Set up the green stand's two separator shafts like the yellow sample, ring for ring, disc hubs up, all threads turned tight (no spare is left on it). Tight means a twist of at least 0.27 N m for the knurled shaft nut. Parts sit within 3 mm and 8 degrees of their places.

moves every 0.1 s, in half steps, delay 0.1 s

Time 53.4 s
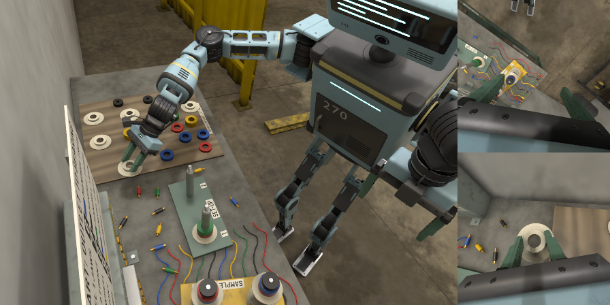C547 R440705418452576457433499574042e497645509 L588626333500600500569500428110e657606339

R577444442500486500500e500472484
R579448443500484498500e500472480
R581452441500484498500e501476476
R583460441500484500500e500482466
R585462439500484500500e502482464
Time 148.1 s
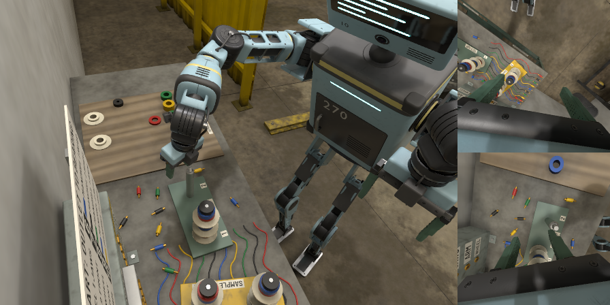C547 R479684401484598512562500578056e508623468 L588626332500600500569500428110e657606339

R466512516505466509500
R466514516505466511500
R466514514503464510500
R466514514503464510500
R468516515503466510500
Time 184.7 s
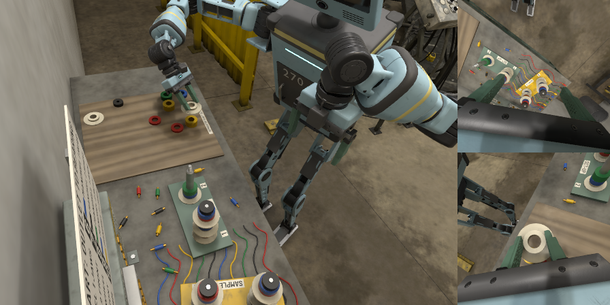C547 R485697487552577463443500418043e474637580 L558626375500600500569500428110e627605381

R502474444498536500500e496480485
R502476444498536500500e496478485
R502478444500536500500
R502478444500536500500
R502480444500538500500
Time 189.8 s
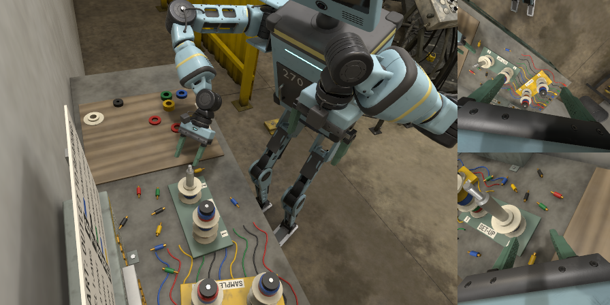C547 R482711435469577444412500548062e471632523 L558626375500600500569500428110e627606381

R474508606e483528619
R472510606e492530628
R470510605e505538631
R472516607e515532631
R470514605e528524628
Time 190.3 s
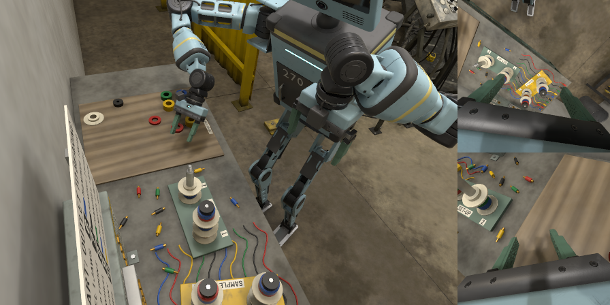C547 R475713465469577444412500548062e468639558 L558626375500600500569500428110e627606381

R470516603e540526625
R474510590e542512605
R483508564502500500500
R490506535
R494502513
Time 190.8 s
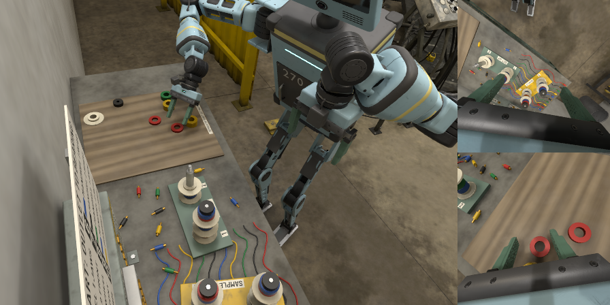C547 R469716488469577444412500548062e477643587 L558626375500600500569500428110e627606381

hold
hold
R502518502
R502538504
R502546502498500500500
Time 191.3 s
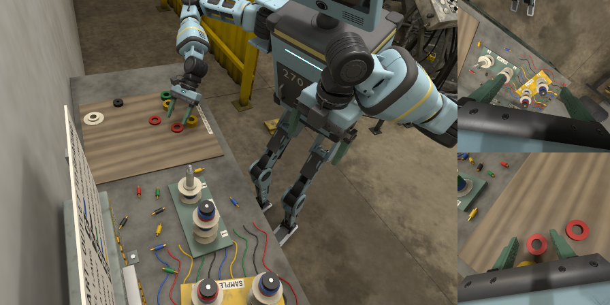C547 R469719489469577444412500548062e478644589 L558626375500600500569500428110e627606381

R502544500
R502532500
R500520502
R500508500
hold
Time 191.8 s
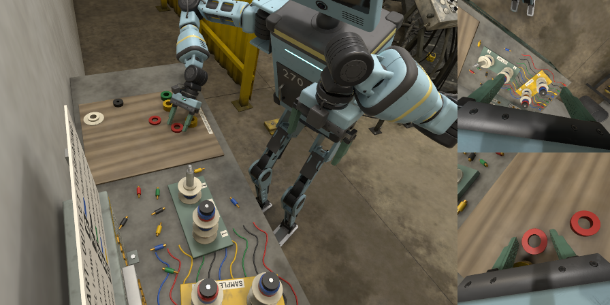C547 R469728489469576443412500548062e477647586 L558626375500600500569500428110e627606381

hold
R500500500
R500500500500500500460
R500500500500500500460
R500500500500500500460
R500500500500500500490
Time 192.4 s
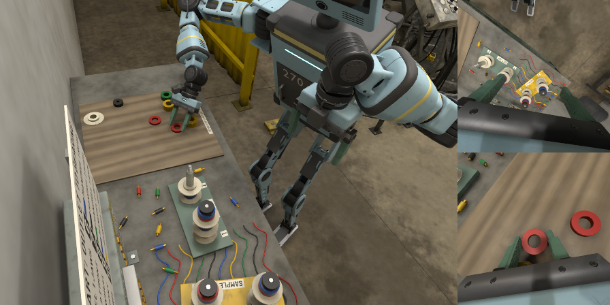C547 R469728489469576443412500548048e477647586 L558626375500600500569500428110e627606381

R500500500500500500490
R500500500500500500490
R500498498
R504490484
R508476467
R515458441
R521444422
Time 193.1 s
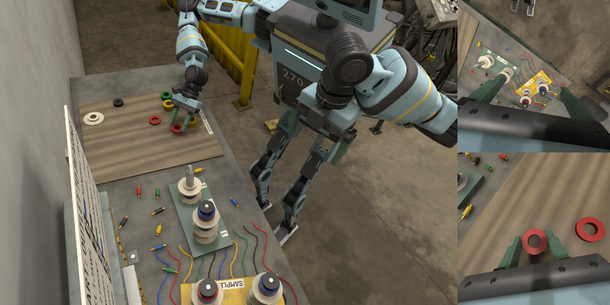C547 R470724484469576443412500548048e476647583 L558626375500600500569500428110e627606381

R522436412
R522436412
R522436412
R524436412e484470408
R524436412e490464406
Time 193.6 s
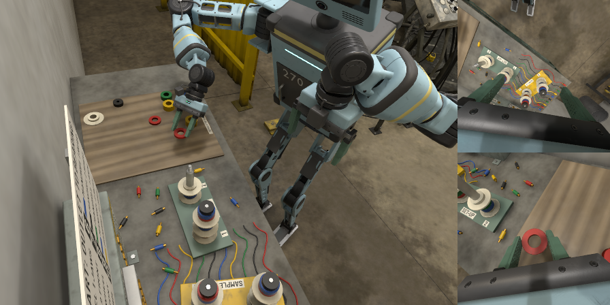C547 R476707460469577444412500548048e469643562 L558626375500600500569500428110e627606381

R522436412e496466411
R522438410500502500500e502468410
R522442410e508470408
R523446406e514470411
R521456404e523474406
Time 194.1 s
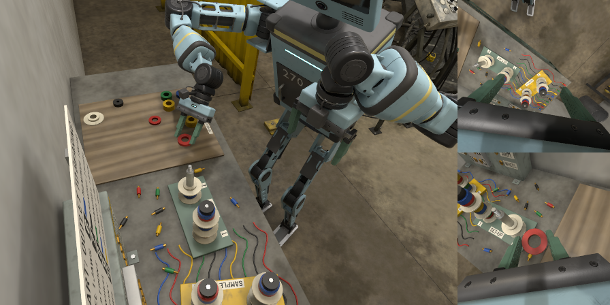C547 R482690435468577444413500549048e468634537 L558626375500600500569500428110e627606381

R521468400
R521482402
R517498423
R510506451
R503506476
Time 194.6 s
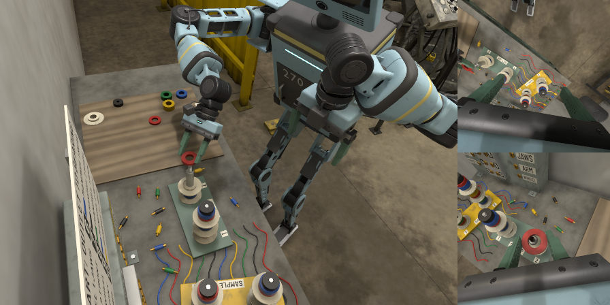C547 R487685411468577444413499549048e475631513 L558626374500600500569500428110e627606381

hold
hold
hold
R502516500500498498500
R502530500
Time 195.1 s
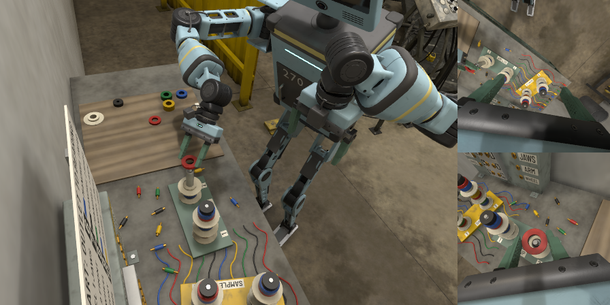C547 R487686409468576444413500549048e477632510 L558626375500600500569500428110e627606381

R500540500e500516496
R500542500e500516496
R500546500e500522496
R500550500
R500560500
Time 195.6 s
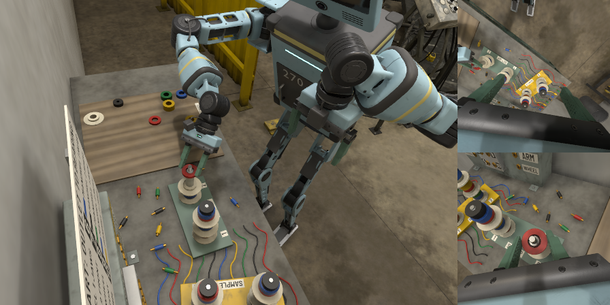C547 R487698409469577444412500548048e477637509 L558626375500600500569500428110e627606381

R500568500
R500558500
R500538500
R500518500
hold
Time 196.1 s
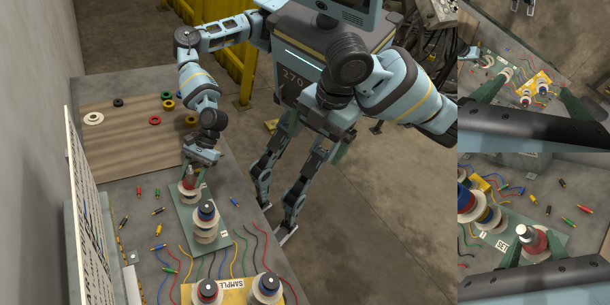C547 R487711408469577443412500548048e477646508 L558626375500600500569500428110e627606381

hold
hold
R500504502502500498514
hold
R500504500500500500500
hold
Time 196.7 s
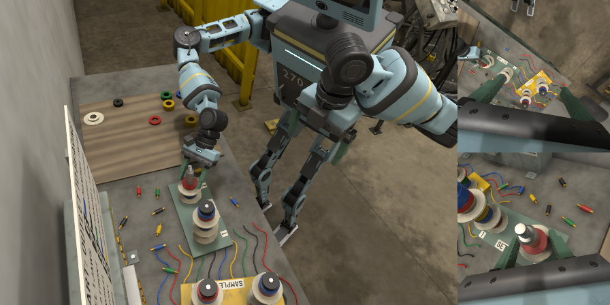C547 R487712409470577444412500548062e478647508 L558626375500600500569500428110e627606381

R505498511
R511494527e490488517
R514492554500506500500
R517494582500516500500
R511496598500526500500
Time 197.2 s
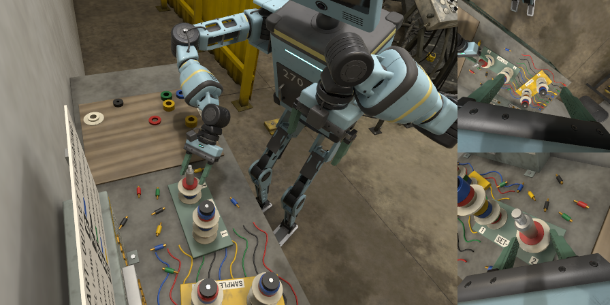C547 R489711415469577444413500549062e475645512 L558626374500600500569500428110e627606381

R503498597500534500500e485500541
R498502590502538500500
R497502582502538500500
R495506578502538498500
R492504574500540500500
